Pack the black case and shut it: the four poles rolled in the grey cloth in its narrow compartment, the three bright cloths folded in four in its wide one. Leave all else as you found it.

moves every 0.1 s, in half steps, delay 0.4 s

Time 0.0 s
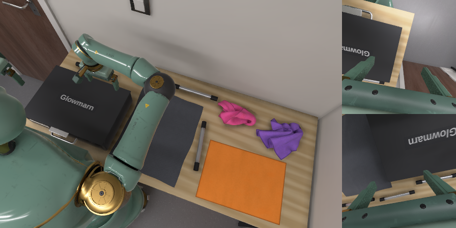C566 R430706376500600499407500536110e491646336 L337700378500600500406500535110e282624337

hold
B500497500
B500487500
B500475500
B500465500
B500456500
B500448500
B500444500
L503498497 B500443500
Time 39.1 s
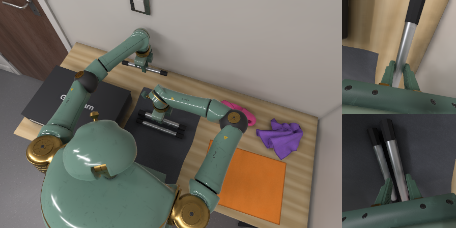C566 R489748357500600500536500593032e552678322 L467743424500600501529499596021e416698373

R563484498500500500500 L524484408498506501500
R566488497 L523486406498506501500
R568490496 L523490406
R569490498 L523494406496504501500
R570490500 L523498406
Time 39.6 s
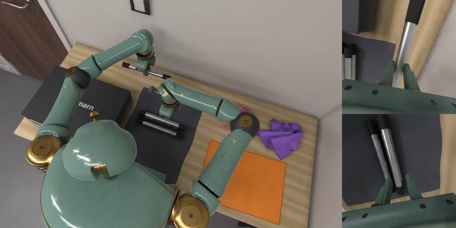C566 R501738357500600500536500593032e561671315 L472731405500600502533498594021e408692375

R568490502 L521502404
R566494508 L521504404
R561496518 L521506404
R555500532 L521506404
R549504540 L519508407
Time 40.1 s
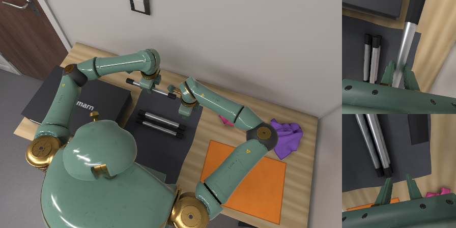C566 R519736357499600500536500593032e569669307 L478730382500600501536499593021e408689375

R541506541 L519520418e534510493
R536504539 L518536433e532528494
R530504532 L513554458e521544493
R522504527 L508566478499500498500
R513502519 L503556491
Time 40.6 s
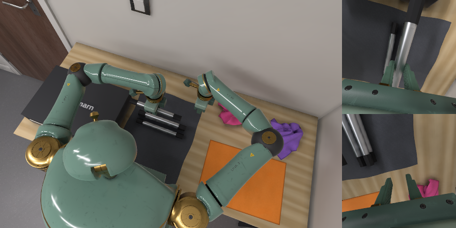C566 R534736365499600500536501593032e573670303 L484732357500600501536499593021e414686375

R507500508 L501536496
R505498503 L499516498
L499504498
hold
hold
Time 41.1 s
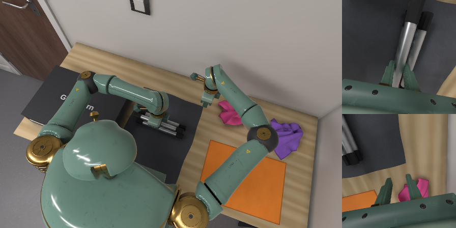C566 R540737372499600500536501593032e570671306 L487747349500600500536500593021e419697373

R497502499 L499500498
R496506501500500500503 L499504498
R496510501 L500510500
R494514502500500500494 L500512500
R494518502 L499514498
R492518503502500499495 L499514498
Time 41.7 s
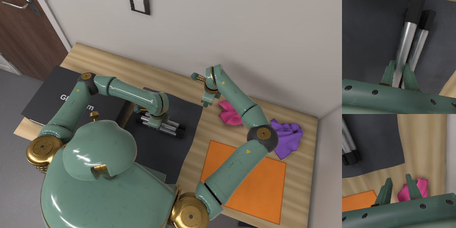C566 R541738373500600500536500593033e570671306 L487749349500600500536500593021e419699372

R492518503 L500514500
R494516502500500500500 L500514500
R496512501 L500510500500500500500
R498508501 L499504498
hold
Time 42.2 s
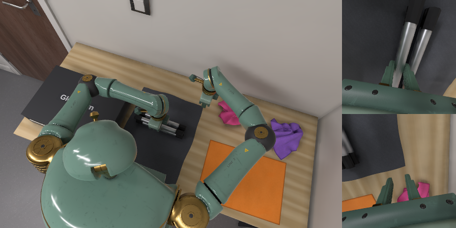C566 R539742373500600500536500593028e570674308 L487753349500600500536500593021e418702372

L499500498
hold
hold
hold
hold
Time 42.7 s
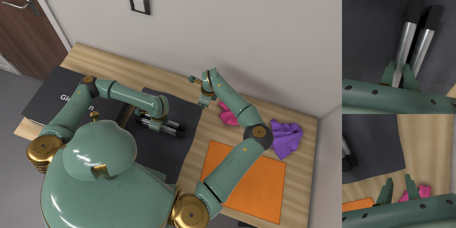C566 R539745374500600500536500593028e569675309 L487755349500600500536500593021e418704371

hold
L500500500
L500502500
L499504498
hold
L497502499
L498502501
L500502500
L500502500
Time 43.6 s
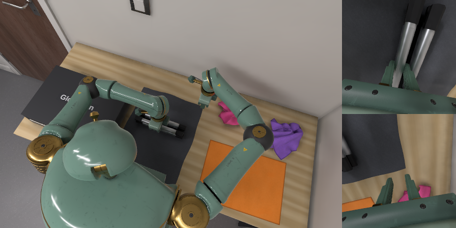C566 R539745374500600500536500593028e569675309 L487756349500600500536500593021e418705371

L499502498
L499498498
hold
hold
hold
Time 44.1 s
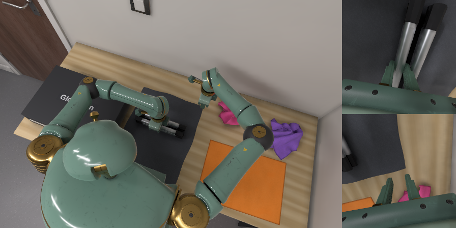C566 R539745374500600500536500593028e569675309 L487757349500600500536500593021e418705371

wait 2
L500500500500500500514
L499500498500500500503
L499498498
R497500499 L499498498500500500490
R496500499 L499498498
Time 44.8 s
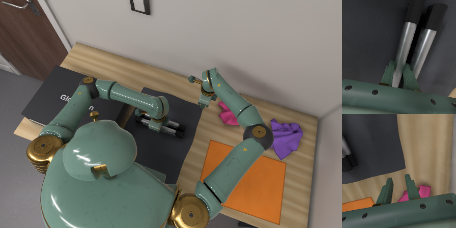C566 R539745374500600500536500593028e569675309 L487757349500600500536500593026e418705371

R494502500
R494502500
R492502503 L499496498
R490502501 L499492498
R490502501 L498490501
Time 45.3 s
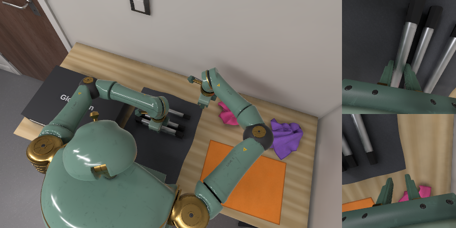C566 R538745374500600500536500593028e569675309 L487757349500600500536500593025e418705371

R490502501 L498486501
R490504501 L499480498
R492504501 L499476498
R492504501 L500474500
R490502501 L500470500
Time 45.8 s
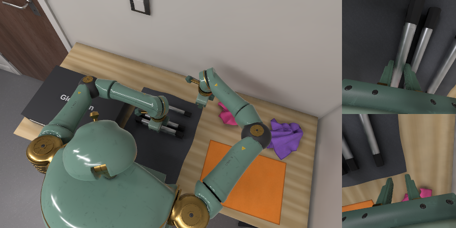C566 R536746375500600500536500593028e568676310 L486755349500600500536500593025e418704371

R490502501 L497462509
R490502501500500500504 L492454522501500502504
R490504501 L487460542
R491504503500500500497 L482476565
R491502503 L479490581e464510506
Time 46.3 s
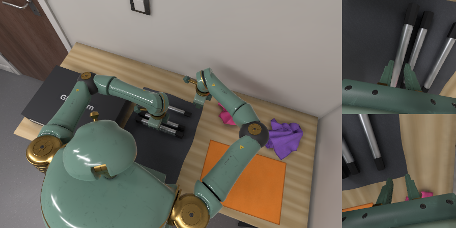C566 R533747375500600500536500593028e566677312 L486748349500600500536500593025e418698372

R490502501 L477496588
R490502501 L477498588500500500500
R490502501 L477496588
R492502501 L478500585
R494502500 L477506584
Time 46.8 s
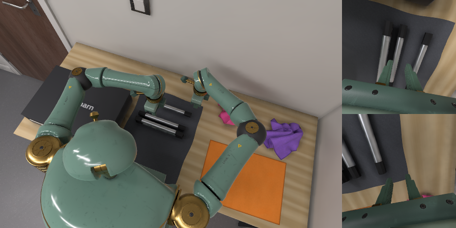C566 R531748376500600500536500593030e565678313 L482741366500600500536500593029e412694374

R494502500 L482522571
R494502500 L487540557
L492542539
R497500499 L496534520
L499518509
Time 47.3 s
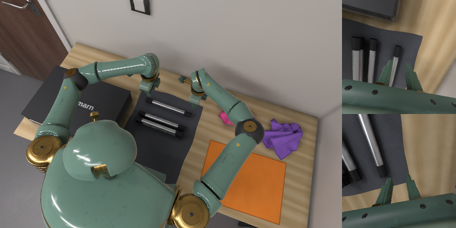C566 R528749376500600500536500593030e564678314 L476741390500600499536501593029e406696375

L501506502
hold
hold
R506498498 L508498491500500500505
R513496496 L519496481500500500506
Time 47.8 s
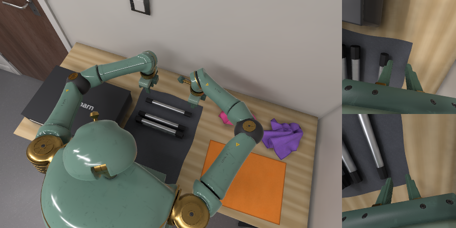C566 R528750377500600500536500593030e563678315 L474750397500600499536501593029e406702374

R524494490 L537492465
R534494487 L549490452500500500504
R540492487 L557490445e548498492
R542492486 L559494444500500500503
R539490485 L556506447
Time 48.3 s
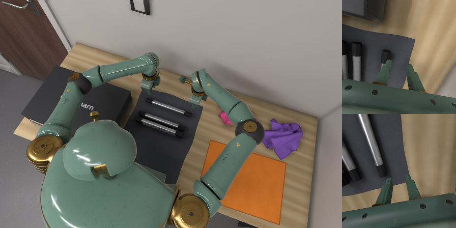C566 R530749376500600500536500593030e564678314 L477750395500600500536501593035e408702374

R539488485 L551518456
R537488485 L538538468
R534488487 L523552482
R524488490 L509546491
R515490493 L501530497
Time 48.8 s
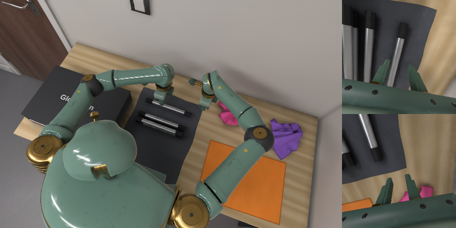C566 R541747372499600500536500593030e570677308 L493750381499600500536501593042e421701371

L498516501
hold
hold
hold
L499498498500500500486
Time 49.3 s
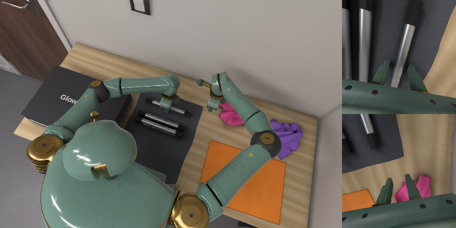C566 R548745370499600500536500593030e574675303 L497760377499600500536501593042e426708368

hold
hold
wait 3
L500498500500500500486
hold
hold
